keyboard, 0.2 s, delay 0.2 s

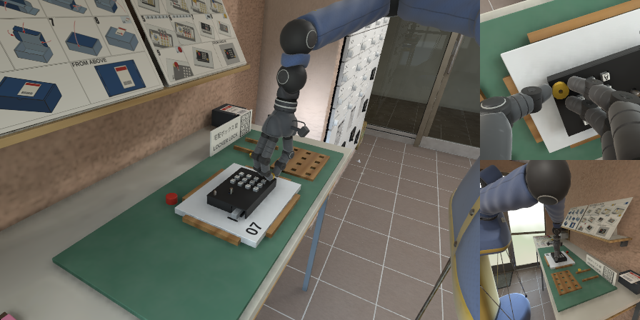R 114 439 784, -11 99 -12, -76 -16 -63, 20, tips 0 -23 176, 15 20 177, -15 19 176. Base. Camera 522, 3 46 89, 100 -6 0

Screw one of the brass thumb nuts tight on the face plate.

> i2 q20 j2 z3 middle 0 1 1
